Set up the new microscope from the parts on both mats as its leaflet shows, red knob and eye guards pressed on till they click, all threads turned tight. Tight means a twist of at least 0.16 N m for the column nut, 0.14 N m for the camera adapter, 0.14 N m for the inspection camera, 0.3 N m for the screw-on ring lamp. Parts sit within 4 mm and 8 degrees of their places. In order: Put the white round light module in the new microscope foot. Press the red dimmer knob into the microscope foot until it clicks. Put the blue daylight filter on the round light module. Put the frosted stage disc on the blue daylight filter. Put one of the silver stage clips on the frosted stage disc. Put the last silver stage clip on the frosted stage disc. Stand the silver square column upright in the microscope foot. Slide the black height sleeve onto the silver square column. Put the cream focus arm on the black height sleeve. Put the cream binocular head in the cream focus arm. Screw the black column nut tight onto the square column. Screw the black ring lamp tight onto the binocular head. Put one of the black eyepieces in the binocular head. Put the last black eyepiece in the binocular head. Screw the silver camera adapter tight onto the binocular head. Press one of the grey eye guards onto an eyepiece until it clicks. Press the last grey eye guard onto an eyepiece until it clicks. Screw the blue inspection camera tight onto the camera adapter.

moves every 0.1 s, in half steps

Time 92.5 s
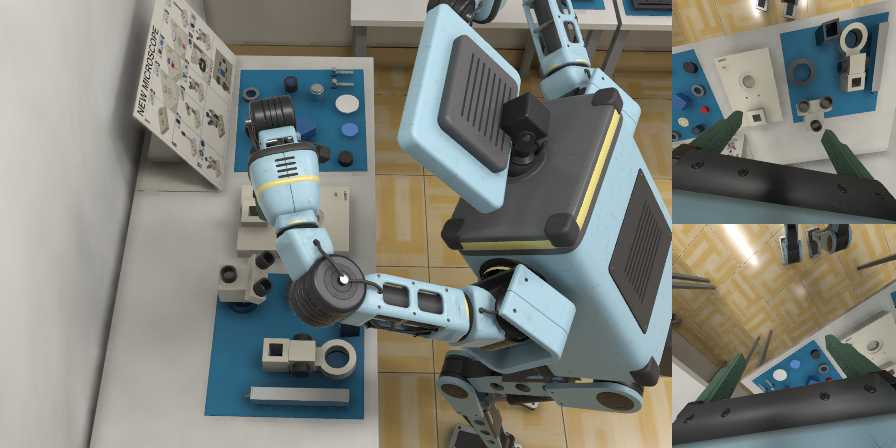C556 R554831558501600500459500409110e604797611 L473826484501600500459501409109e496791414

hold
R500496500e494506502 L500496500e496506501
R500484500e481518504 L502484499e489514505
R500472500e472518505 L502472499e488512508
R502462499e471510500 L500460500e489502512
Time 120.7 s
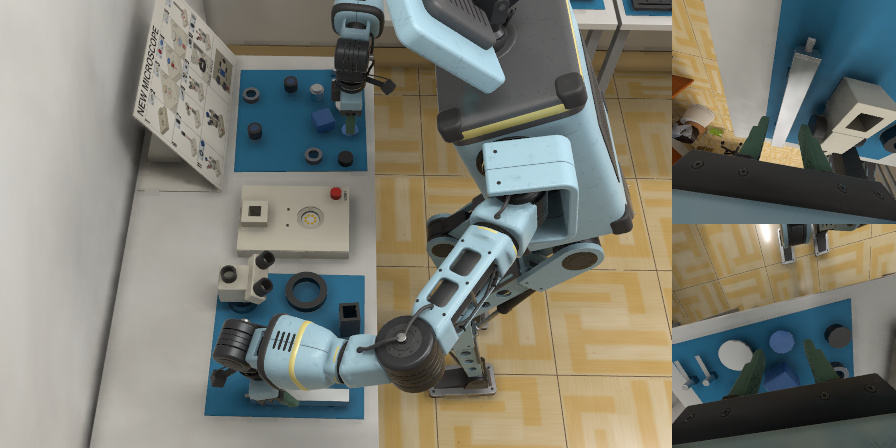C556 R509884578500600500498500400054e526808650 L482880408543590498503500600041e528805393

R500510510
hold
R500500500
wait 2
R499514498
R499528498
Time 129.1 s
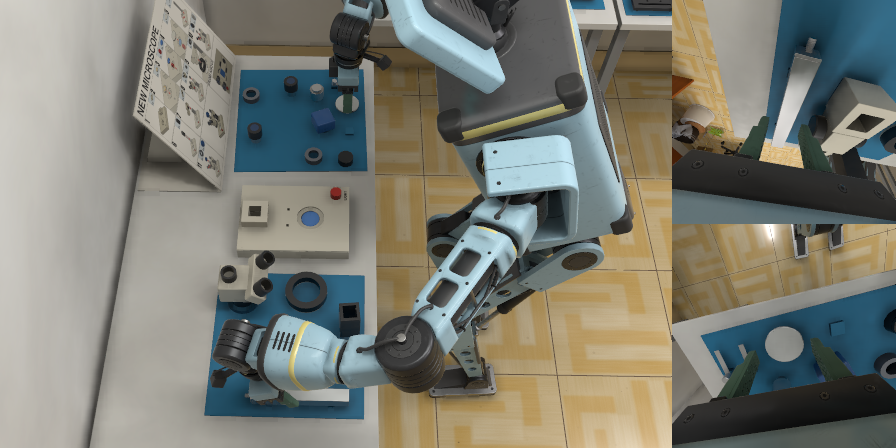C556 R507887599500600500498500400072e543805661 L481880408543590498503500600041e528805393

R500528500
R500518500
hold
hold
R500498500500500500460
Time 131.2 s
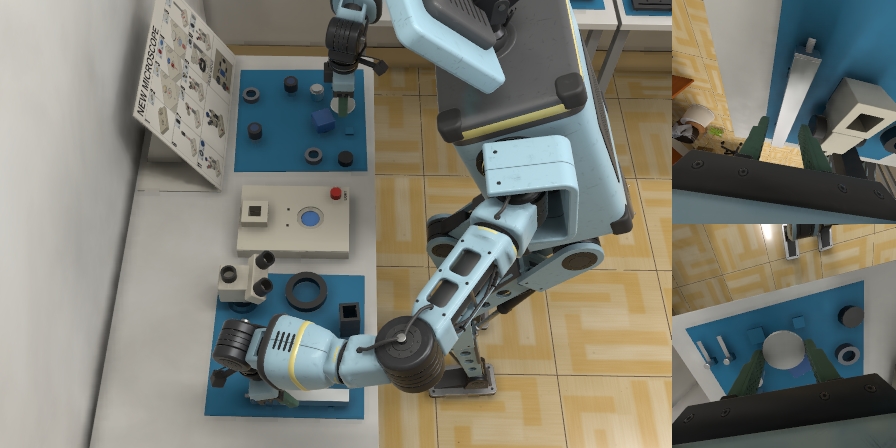C556 R504877583500600500498500400056e532805655 L481880408543590498503501600041e528805393

R473474383e397502413
R475484382e406506404
R475490382
R472496381
R472502381
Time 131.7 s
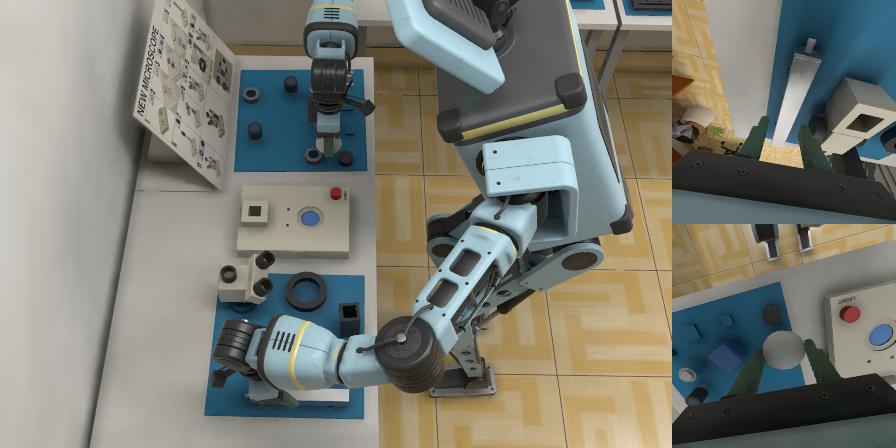C556 R495873550500600501498501400056e507807629 L481880408543590498503501600041e528805393

R474506380
R474508380
R474512384
R475516392
R478520404
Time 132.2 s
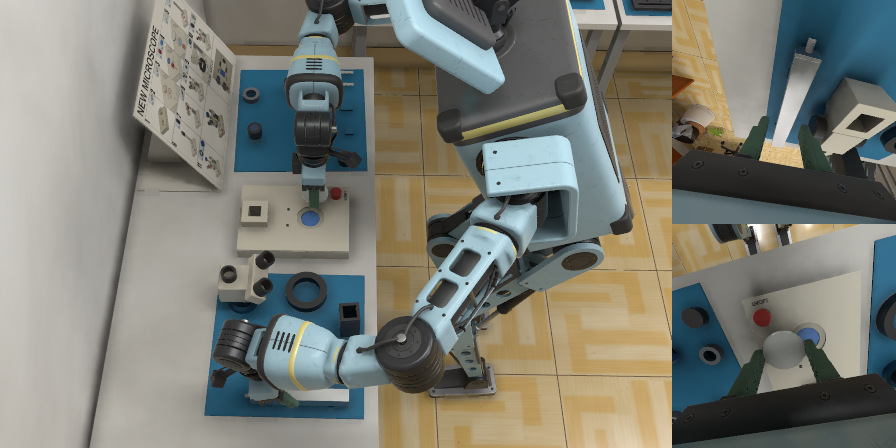C556 R488877519500600501498501400056e497812597 L481880408543590498503501600041e528805393

R485522435
R490522468
R493514490
hold
hold
hold
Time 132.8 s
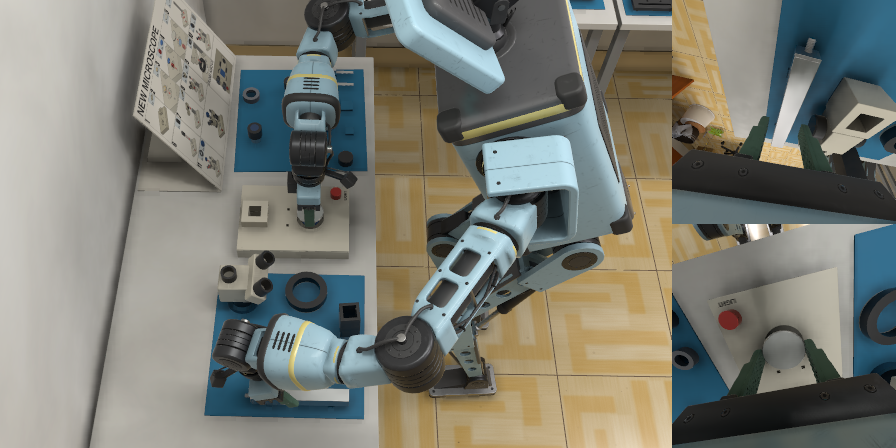C556 R486880512500600500498500400056e497814587 L481880408543590498503500600041e528805393

hold
R500514500
R500524500
R500524500501500502500
R500518500499500503500
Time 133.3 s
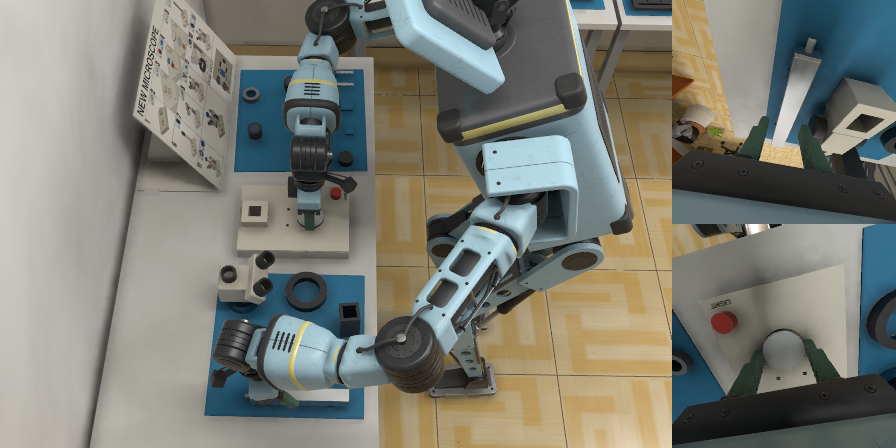C556 R486885512499600501498501400056e497816586 L481880408543590498503500600041e528805393

R500510500
hold
R500502500
hold
R500502500500500500510
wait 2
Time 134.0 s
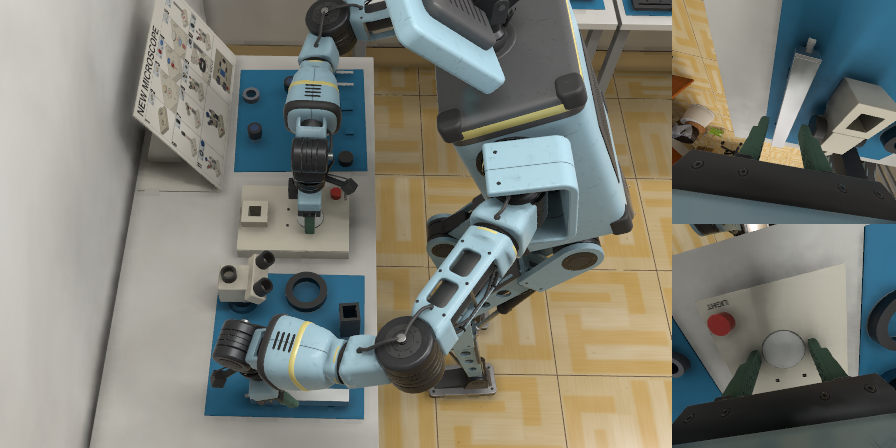C556 R486885512499600500498500400066e498817586 L481880408543590498503500600041e528805393

hold
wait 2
R501488504500502500500
R501474516500506500460
R504464545499520498500
R509464576499534498500
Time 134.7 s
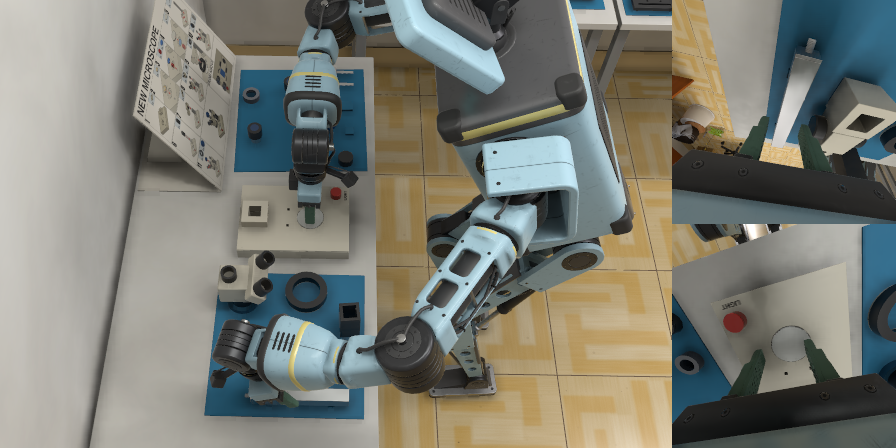C556 R487880516499600500491500400048e497814592 L481880408543590499503500600041e528805393

R513472600498542501500e509480603
R514482614498548501500
R515488618499552498500
R515492618499552498500
R513496619499550498500
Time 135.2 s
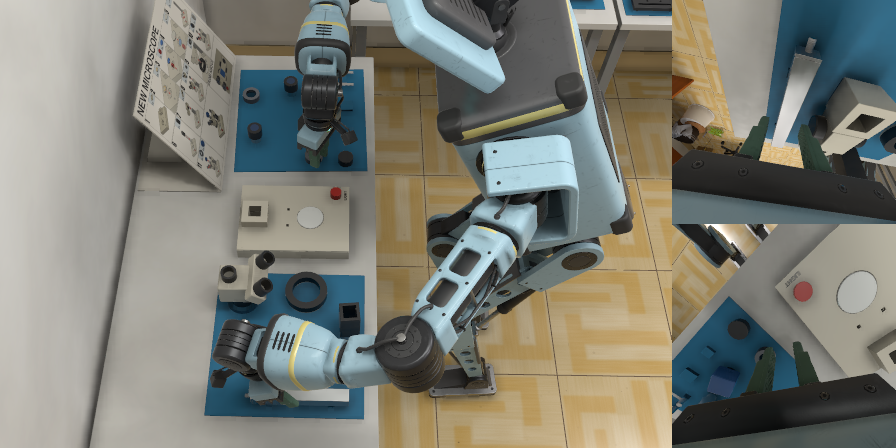C556 R491875547498600499448498415026e505811623 L481880408543590499503500600041e528804393

R514500621500550500500
R514502621500552500500
R513502619498552501500
R515504618498552501500e588480590
R514508621500550500500
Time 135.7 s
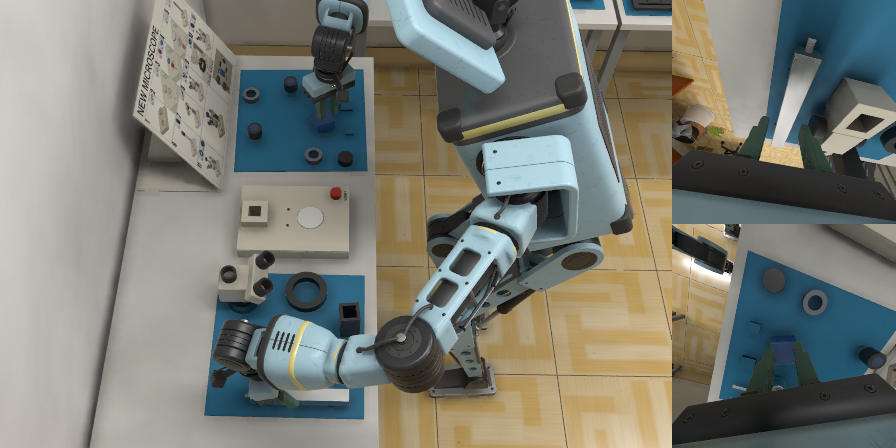C556 R496876580497600499413496450026e527808651 L481880408543590499503500600041e528805393

R513510619500550500500
R514512616500550500500
R511514609501546502500
R510518593501540502500
R506520562500526500500
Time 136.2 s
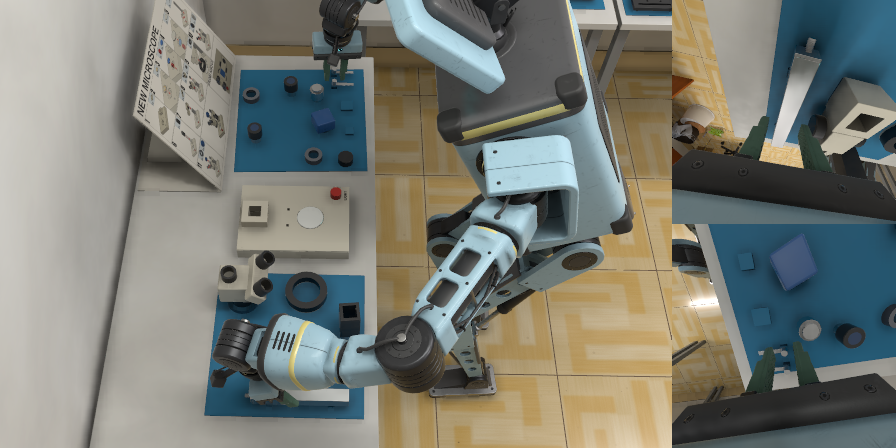C556 R500879610496600500400496493026e552803665 L481880408543590499503500600041e528805393

R503518532500514500500
R502512513
hold
hold
hold
hold
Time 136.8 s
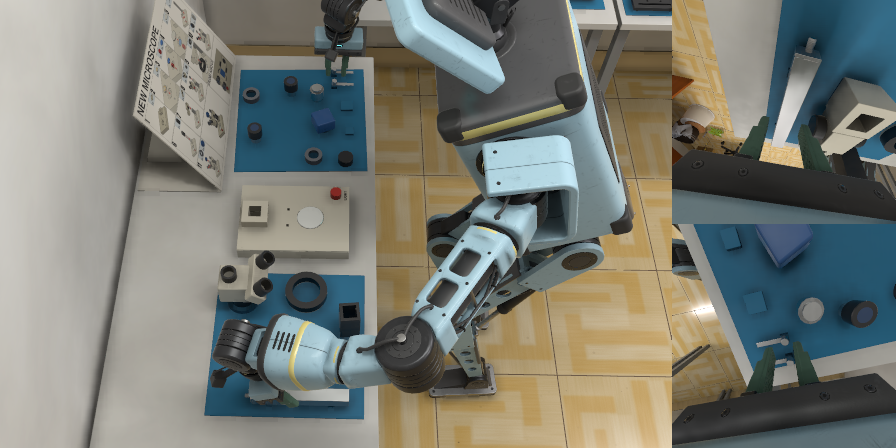C556 R500882615496600501400496499026e555803666 L481880408543590498503500600041e528805393

R496518498
R496534498
R497538499
R497532499498500501500
R499520498
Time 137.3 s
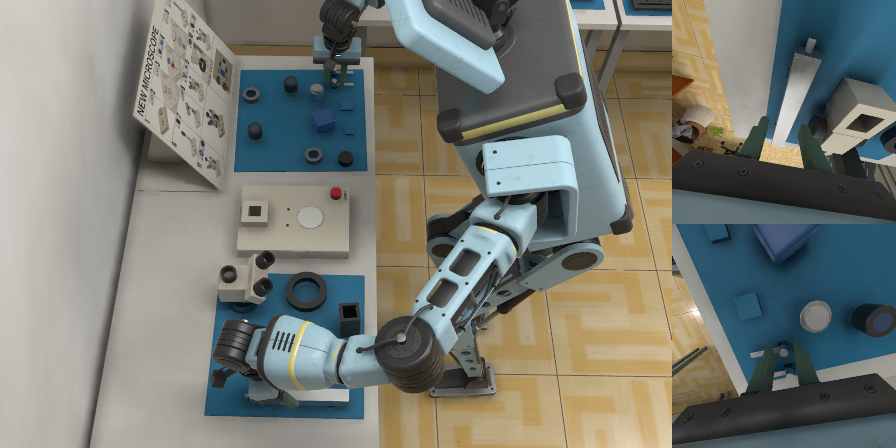C556 R500890615495600500400495499026e553806665 L481880408543590498503500600041e528805393

hold
hold
R501500502500500500474
hold
R500500500
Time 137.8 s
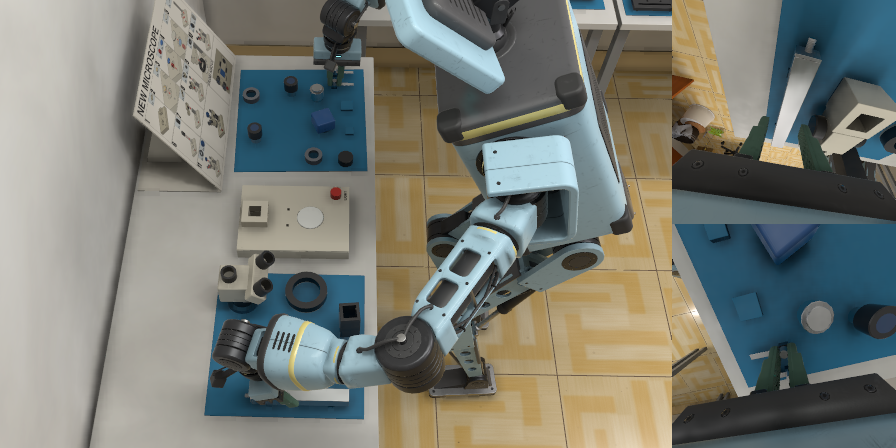C556 R500890615495600500400495499011e553806665 L481880408543590498503500600041e528805393

hold
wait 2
R500494500
R500486500
R500480500
R499472496e498486501
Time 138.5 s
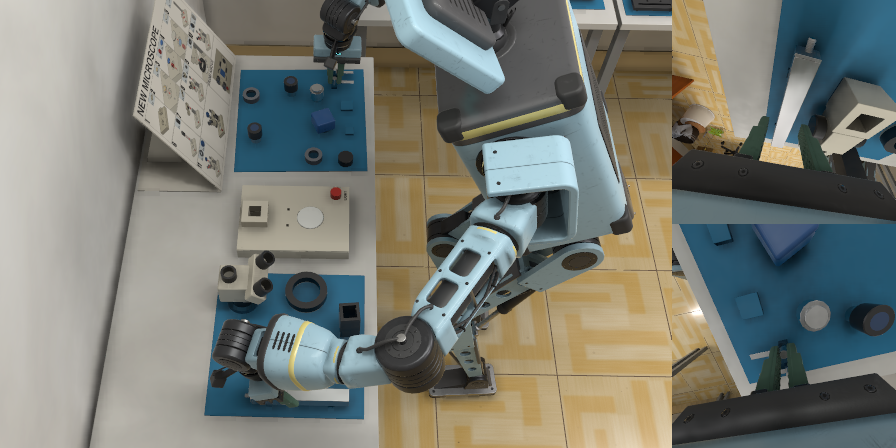C556 R500887615495600500400495499010e553805665 L481880408543590498503500600041e528805393

R495456482
R491442462
R486442430
R480450403501502497500
R475464389
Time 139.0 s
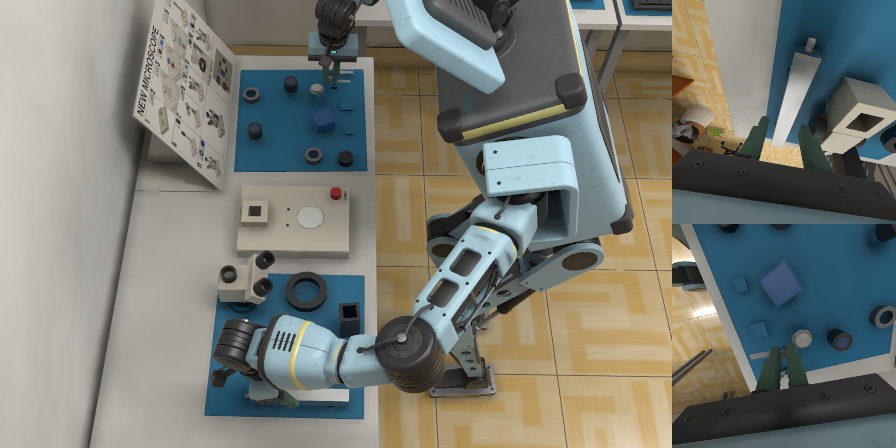C556 R496874600496600500400496500010e542804661 L482880408543590498503501600041e528805393

R474476384501500497500e397512434
R473484383e399510423
R475488382499502498500e405512414
R475494382e415516408
R473498383e424514402
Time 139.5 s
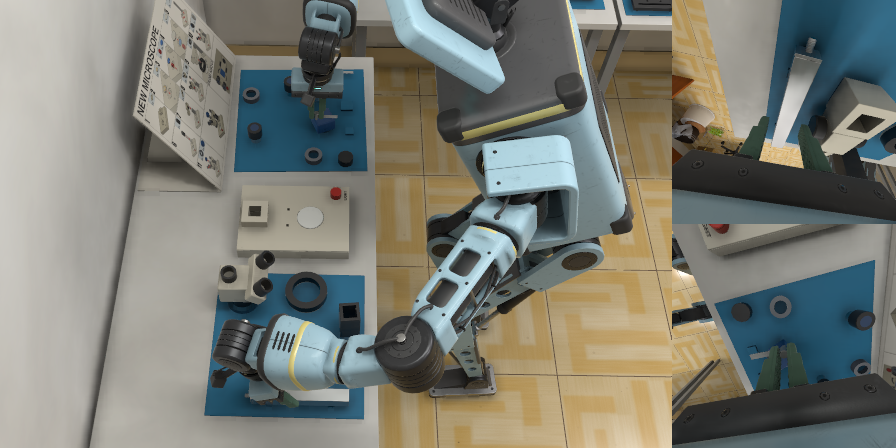C556 R488869567497600501400497501010e515808639 L482880408543590498503501600041e528804393

R476502383499500498500
R476506383
R473506383
R473510383500502500500
R473514383499502498500
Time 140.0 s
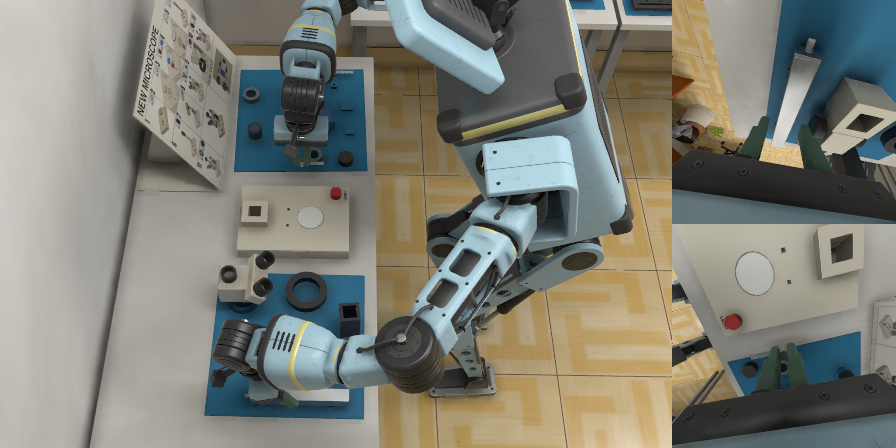C556 R480871535499600501400499502010e499812609 L481880408543590498503501600041e528805393

R474518384
R476522390
R478526404500500500500
R483526436
R490522468498500501500
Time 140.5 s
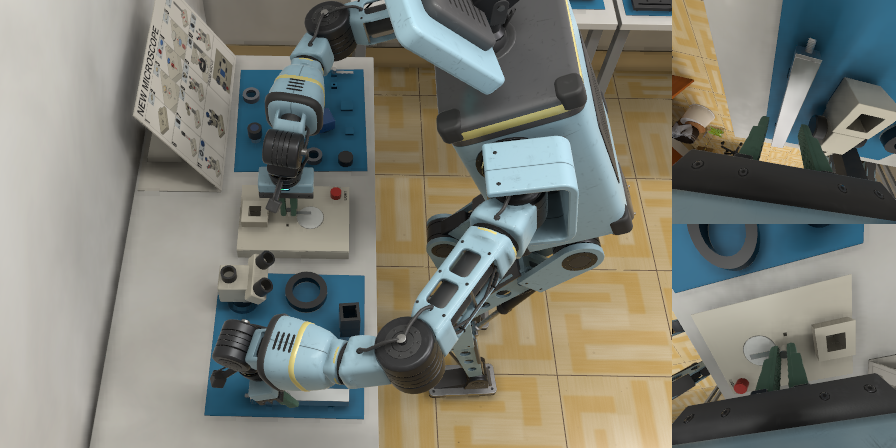C556 R474877508501600501400501502010e497815580 L481880408543590498503500600041e528805393

R496514491
hold
hold
hold
hold
R498510501501498502500
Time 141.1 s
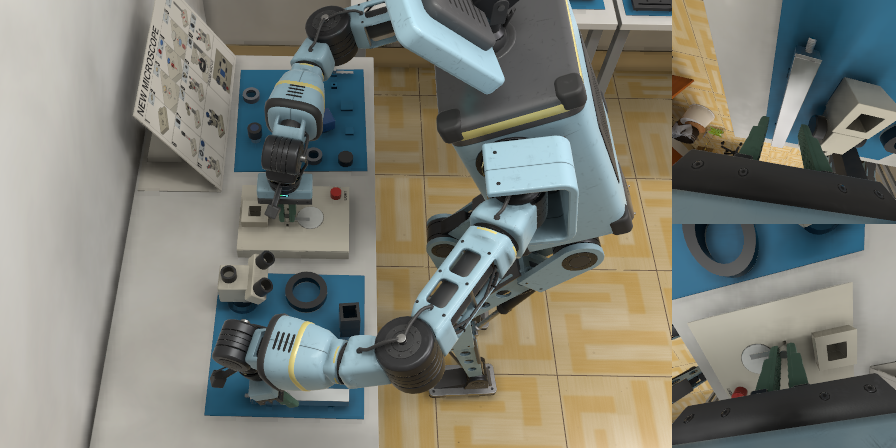C556 R474879507500600500400500502010e498816579 L481880408543590498503500600041e528805393

R498520501499498503500
R500524500499498503500
R498520501
R500516500
R500514500
